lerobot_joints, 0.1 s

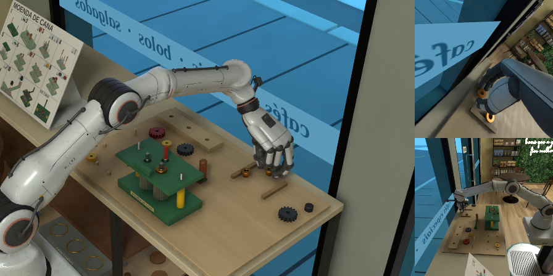R joints -1 53 53 -63 84 66, 823 -118 39, 0 0 -100, 21 -98 0, 32, tips 21 38 176, 34 92 178, 9 92 178, -14 57 94, -31 55 84. Torso joints 506. Base. Camera -379 -1063 1176, 58 58 -57, 73 -68 5
{"j1.pos": -0.6, "j2.pos": 53.3, "j3.pos": 52.5, "j4.pos": -62.8, "j5.pos": 83.6, "j6.pos": 66.4, "grip.pos": 24, "thumb_x.pos": 21.1, "thumb_y.pos": 38.2, "thumb_z.pos": 176.2, "index_x.pos": 33.9, "index_y.pos": 91.8, "index_z.pos": 178.1, "middle_x.pos": 9.1, "middle_y.pos": 91.8, "middle_z.pos": 178.2, "ring_x.pos": -13.8, "ring_y.pos": 57.2, "ring_z.pos": 94.1, "little_x.pos": -30.7, "little_y.pos": 55.3, "little_z.pos": 84.3, "t1.pos": 506.0, "forward.pos": 0.0, "left.pos": 0.0, "turn_left.pos": 0.0}

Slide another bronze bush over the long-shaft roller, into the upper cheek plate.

{"j1.pos": -0.6, "j2.pos": 53.3, "j3.pos": 52.9, "j4.pos": -62.7, "j5.pos": 83.2, "j6.pos": 66.9, "grip.pos": 18, "thumb_x.pos": 21.0, "thumb_y.pos": 40.6, "thumb_z.pos": 176.2, "index_x.pos": 33.9, "index_y.pos": 86.8, "index_z.pos": 178.0, "middle_x.pos": 9.1, "middle_y.pos": 85.8, "middle_z.pos": 178.2, "ring_x.pos": -13.9, "ring_y.pos": 57.6, "ring_z.pos": 93.8, "little_x.pos": -30.0, "little_y.pos": 55.9, "little_z.pos": 83.7, "t1.pos": 506.1, "forward.pos": 0.0, "left.pos": -0.1, "turn_left.pos": 0.0}
